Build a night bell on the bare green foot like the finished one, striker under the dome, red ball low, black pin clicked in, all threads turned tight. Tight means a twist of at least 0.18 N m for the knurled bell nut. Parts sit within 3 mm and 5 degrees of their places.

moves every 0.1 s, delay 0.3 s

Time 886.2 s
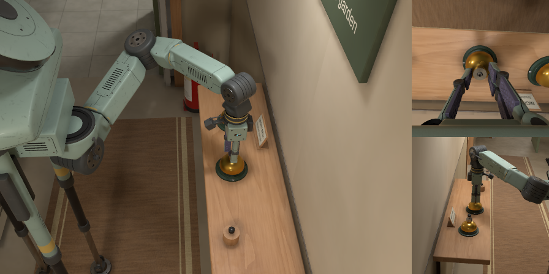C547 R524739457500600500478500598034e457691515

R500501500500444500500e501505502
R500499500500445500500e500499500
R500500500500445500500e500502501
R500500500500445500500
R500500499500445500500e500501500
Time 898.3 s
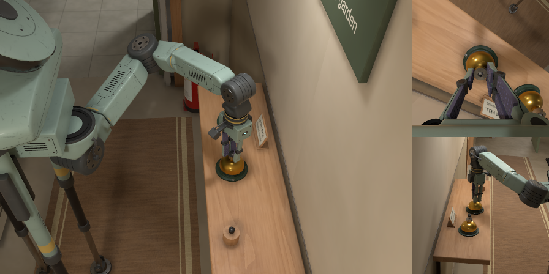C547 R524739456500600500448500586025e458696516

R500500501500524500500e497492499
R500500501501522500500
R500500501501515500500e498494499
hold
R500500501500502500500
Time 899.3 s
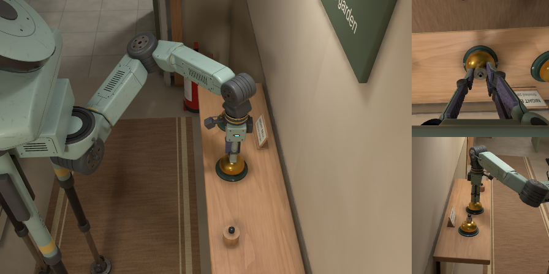C547 R524739456500600500497500600025e458695516

hold
hold
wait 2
R500491499
R500483497
R499477487
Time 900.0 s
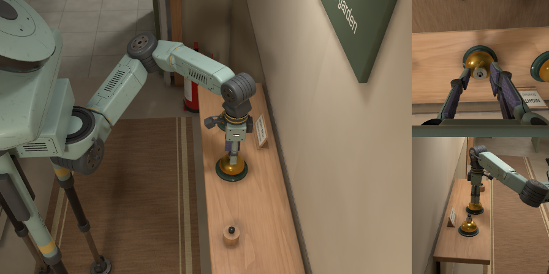C547 R524739456500600500497500600041e458695516

R499478474
R498484461
R498490452
R497495447
R498499446
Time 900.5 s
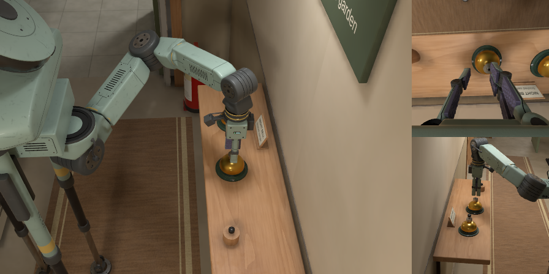C547 R523730449500600500497500600041e461690513

R497501445e526488469
R497502445e525488467
R498503448e526495467
R498504449e531509467
R498507455e528512469
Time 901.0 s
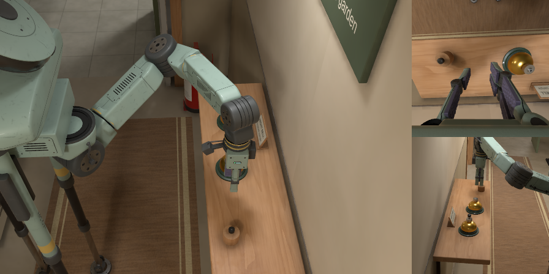C547 R522729422500600500497500600041e475684499

R498509462
R499510475
R499510487
R500507496
R500503499
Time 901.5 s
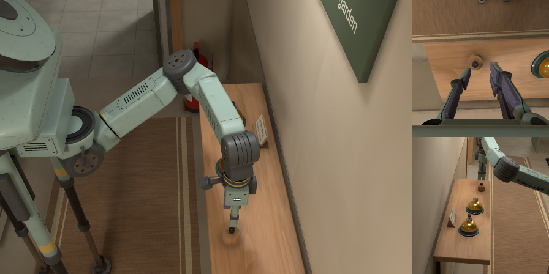C547 R521732398499600500497500600041e488685482

hold
hold
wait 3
R500507500
R500513500
R500518500
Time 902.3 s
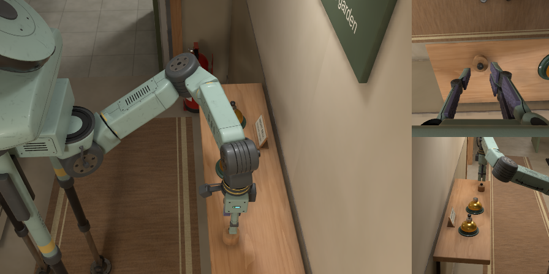C547 R521734396500600500497500600041e490686480

R500519500
R500517500
R500512500
R500507501
hold
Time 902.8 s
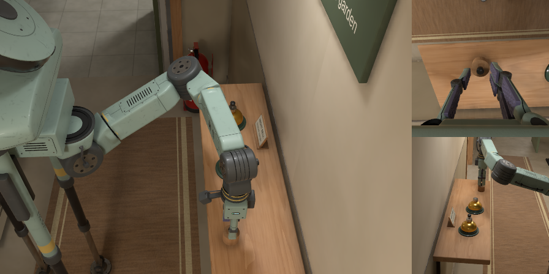C547 R521742396500600500497500600041e491689481

R500500500
hold
hold
R500500500500500500460
hold
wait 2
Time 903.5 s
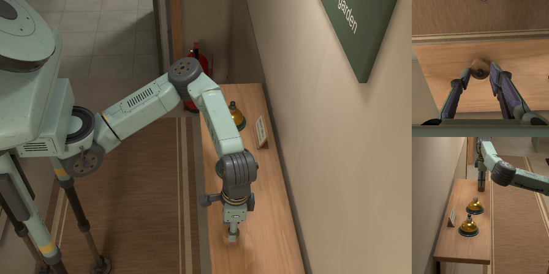C547 R521744396500600500497500600041e491691481

hold
hold
hold
hold
hold
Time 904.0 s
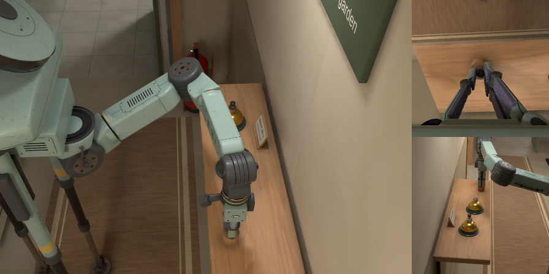C547 R521744396500600500497500600015e491691481

hold
hold
hold
R500490500
R500481500
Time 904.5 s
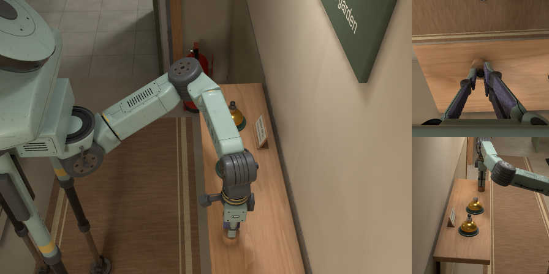C547 R521744396500600500497500600015e491691481

R500474500
R500472501
R500476507
R501482515500499500500
R502488527500498500500
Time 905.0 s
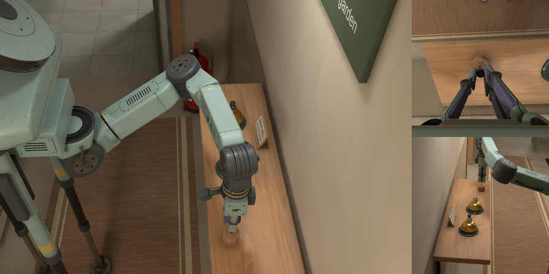C547 R521736396500600500497500600015e490688480

R502490538500497500500
R502491547500496500500
R502491552501495500500
R502493553501496501500
R503494557501495501500e470503533
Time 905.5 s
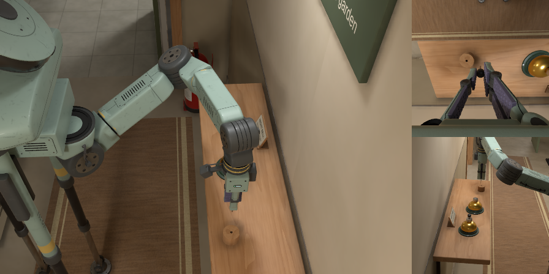C547 R522728409500600499494501600015e485686487

R503494557500495500500e469503530
R503493558500495500500
R502494551501496500500
R502495544501496500500
R502497532
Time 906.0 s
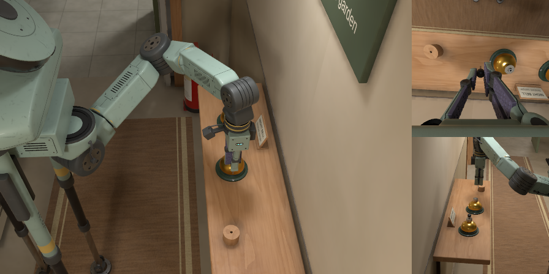C547 R523725435500600499486501599015e470688505

R501498521501498500500
R501499510
hold
R500500500
hold
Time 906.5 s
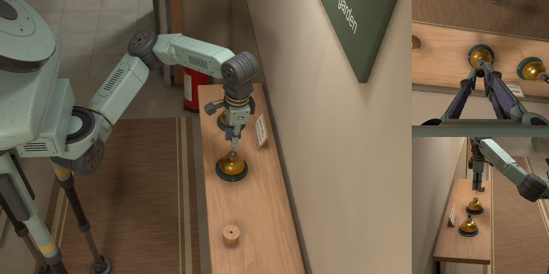C547 R523722456500600500480500598015e460690513

hold
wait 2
R500506499
R500511499
R500512500
R500510500
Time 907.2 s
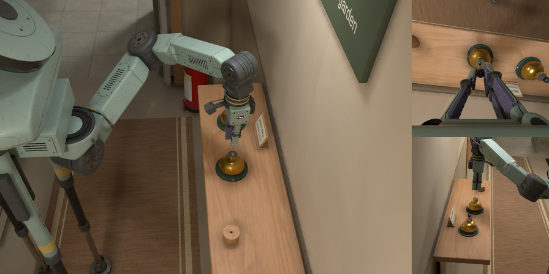C547 R523722456500600500480500598015e460690513

R500510500
R500511500
R500512500
R500512500
R500514500e497501502
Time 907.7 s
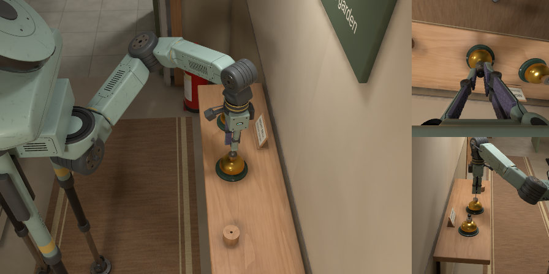C547 R523728456500600500480500598015e460693514

R500514500e495496502
R500517500e495496502
R500518500e496497501
R500513500e497499501
hold
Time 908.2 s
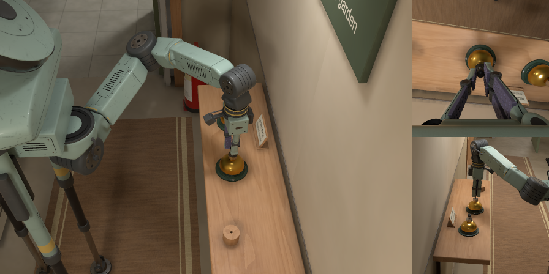C547 R523733456501600500480500598015e459693515

hold
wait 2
R500507500
R500504500
R500501500
R500499500
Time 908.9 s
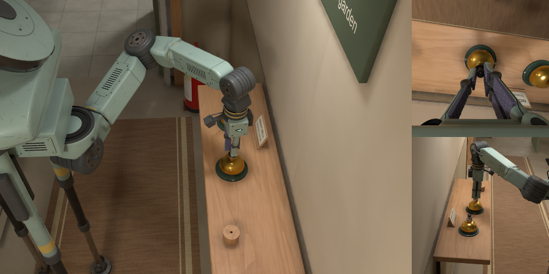C547 R523734456501600500480500598014e457691515

hold
R499498500
hold
hold
R499498500500500500536
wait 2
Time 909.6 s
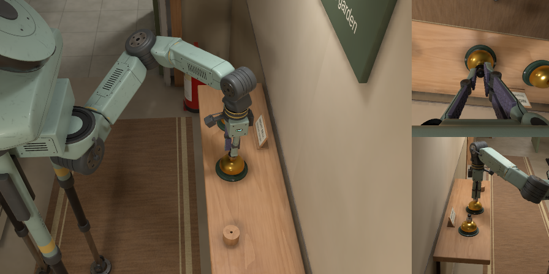C547 R524734456500600500480500598014e457691515

hold
R501501500
hold
hold
hold
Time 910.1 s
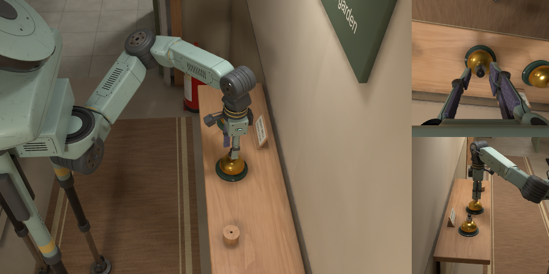C547 R523734456500600500480500598043e457691515

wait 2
R500491500
R499482500
R493472499500500497500
R486468498501500494500
R478469497501500490500
